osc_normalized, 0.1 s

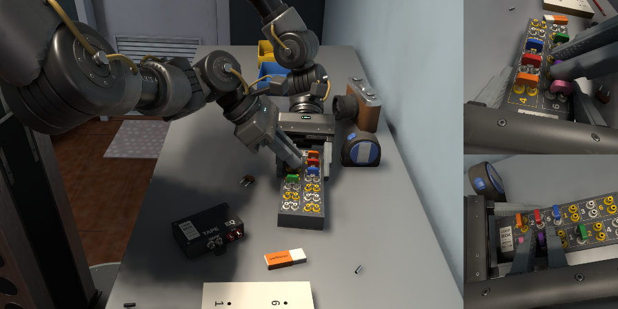R 481 61 59, 68 6 -73, 8 -100 0, 16. L 497 71 22, 7 -89 -44, -100 -8 0, 75. Camera 538 -612 522, -21 80 -56, 97 24 -3

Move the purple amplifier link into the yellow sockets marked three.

[0.001, -0.003, 0.001, 0.000, 0.000, 0.000, 0.71, 0.000, 0.000, 0.000, 0.000, 0.000, 0.000, -0.18]
